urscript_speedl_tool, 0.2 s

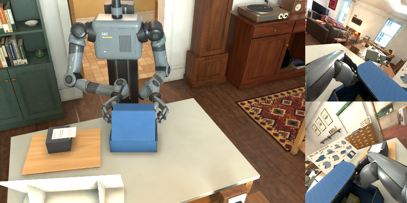R -192 896 1105, 35 41 -84, -92 -2 -39, 2, tips 17 37 123, 24 57 126, 6 53 124, -13 55 120. L 24 897 1101, -37 42 -83, -91 2 41, 1, tips 17 -37 123, 24 -55 126, 6 -53 123, -14 -43 56. Base. Camera 1829, 1 58 81, 100 -1 0

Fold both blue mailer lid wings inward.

speedl(in_tool([-0.075, -0.016, 0.006, 0.00, 0.00, 0.00]), a=5) # right
rq_move(255) # right
set_thumb([0.000, 0.000, 0.000]) # right
set_index([0.000, 0.000, 0.000]) # right
set_middle([0.000, 0.000, 0.000]) # right
set_ring([0.000, 0.000, 0.000]) # right
speedl(in_tool([-0.071, 0.010, 0.006, 0.00, 0.00, 0.00]), a=5) # left
rq_move(255) # left
set_thumb([0.000, 0.000, 0.000]) # left
set_index([0.000, 0.000, 0.000]) # left
set_middle([0.000, 0.000, 0.000]) # left
set_ring([0.000, 0.000, 0.000]) # left
set_base([0.000, 0.000, 0.00])
